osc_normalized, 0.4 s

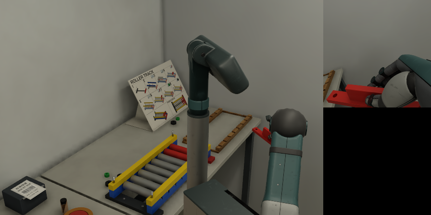R 576 497 169, 9 82 -57, 99 -12 -2, 7, tips 15 34 124, 25 55 125, 6 57 125. Base. Camera -548 -484 955, 46 78 -41, 86 -52 -2

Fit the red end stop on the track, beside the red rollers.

[-0.353, 0.488, 0.016, -0.045, 0.036, 0.216, 1.00, 0.000, 0.000, 0.000, 0.000, 0.000, 0.000, 0.000, 0.000, 0.000, 0.000, 0.000, 0.000]
